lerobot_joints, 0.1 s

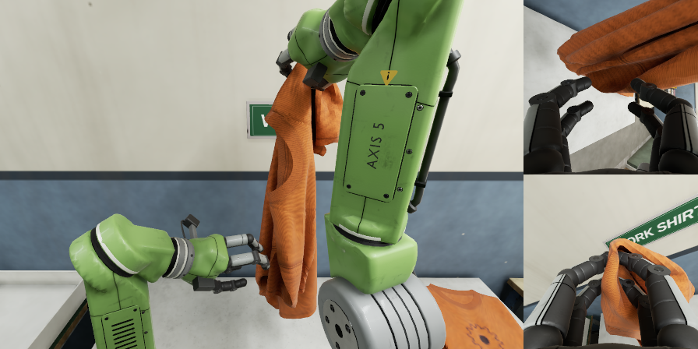R joints -19 51 84 43 124 129 -106, 579 -65 846, 95 17 -26, 2 -88 -48, 0, tips 19 -4 147, 18 11 147, -18 5 146, -18 -5 147. L joints -1 7 52 109 152 165 -111, 481 25 486, 46 -66 -59, -3 -68 73, 50, tips 18 33 147, 18 -33 147, -18 -32 147, -18 33 147. Torso joints 783. Base. Head 0 26. Camera 126 0 862, 90 0 -44, 0 -100 0
{"right_j1.pos": -19.3, "right_j2.pos": 51.1, "right_j3.pos": 83.9, "right_j4.pos": 42.9, "right_j5.pos": 124.4, "right_j6.pos": 128.8, "right_j7.pos": -106.0, "right_grip.pos": 0, "right_thumb_x.pos": 19.0, "right_thumb_y.pos": -3.7, "right_thumb_z.pos": 146.8, "right_index_x.pos": 18.4, "right_index_y.pos": 11.1, "right_index_z.pos": 147.1, "right_middle_x.pos": -18.4, "right_middle_y.pos": 5.3, "right_middle_z.pos": 146.5, "right_ring_x.pos": -18.4, "right_ring_y.pos": -4.9, "right_ring_z.pos": 147.3, "left_j1.pos": -1.4, "left_j2.pos": 6.5, "left_j3.pos": 52.1, "left_j4.pos": 109.2, "left_j5.pos": 152.0, "left_j6.pos": 165.3, "left_j7.pos": -111.2, "left_grip.pos": 39, "left_thumb_x.pos": 18.2, "left_thumb_y.pos": 32.9, "left_thumb_z.pos": 146.6, "left_index_x.pos": 18.4, "left_index_y.pos": -32.7, "left_index_z.pos": 146.6, "left_middle_x.pos": -18.4, "left_middle_y.pos": -32.3, "left_middle_z.pos": 146.6, "left_ring_x.pos": -18.4, "left_ring_y.pos": 32.9, "left_ring_z.pos": 146.5, "t1.pos": 783.2, "forward.pos": 0.0, "left.pos": 0.0, "turn_left.pos": 0.0, "pan.pos": 0.0, "tilt.pos": 25.9}

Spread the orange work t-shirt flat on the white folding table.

{"right_j1.pos": -19.3, "right_j2.pos": 51.1, "right_j3.pos": 83.9, "right_j4.pos": 42.9, "right_j5.pos": 124.5, "right_j6.pos": 128.8, "right_j7.pos": -106.1, "right_grip.pos": 0, "right_thumb_x.pos": 18.8, "right_thumb_y.pos": 29.0, "right_thumb_z.pos": 123.6, "right_index_x.pos": 18.4, "right_index_y.pos": -35.3, "right_index_z.pos": 112.6, "right_middle_x.pos": -18.4, "right_middle_y.pos": -37.5, "right_middle_z.pos": 111.6, "right_ring_x.pos": -18.4, "right_ring_y.pos": 40.0, "right_ring_z.pos": 110.3, "left_j1.pos": -1.0, "left_j2.pos": 6.0, "left_j3.pos": 53.2, "left_j4.pos": 108.4, "left_j5.pos": 152.5, "left_j6.pos": 165.5, "left_j7.pos": -101.8, "left_grip.pos": 40, "left_thumb_x.pos": 18.3, "left_thumb_y.pos": 33.1, "left_thumb_z.pos": 146.7, "left_index_x.pos": 18.4, "left_index_y.pos": -33.0, "left_index_z.pos": 146.6, "left_middle_x.pos": -18.4, "left_middle_y.pos": -32.7, "left_middle_z.pos": 146.7, "left_ring_x.pos": -18.4, "left_ring_y.pos": 33.3, "left_ring_z.pos": 146.6, "t1.pos": 783.2, "forward.pos": 0.2, "left.pos": 0.0, "turn_left.pos": 0.0, "pan.pos": 0.0, "tilt.pos": 25.9}
